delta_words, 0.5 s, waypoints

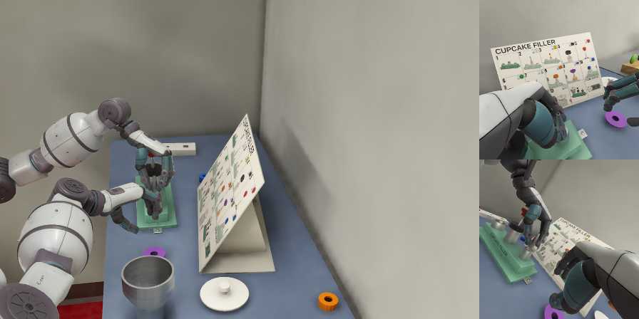R -241 807 1208, 36 89 27, 70 -45 55, 42, tips 21 27 153, 34 89 155, 9 90 155. L -231 793 1376, 4 92 -40, -100 3 -5, 10, tips 21 -41 153, 34 -72 155, 9 -71 154. Base. Camera 914, 1 45 89, 100 -3 0

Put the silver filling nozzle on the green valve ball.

R right 0 close 1t500500500 L down 1 ccw 3 open 3t500502500i500499500m500498501 B500500500
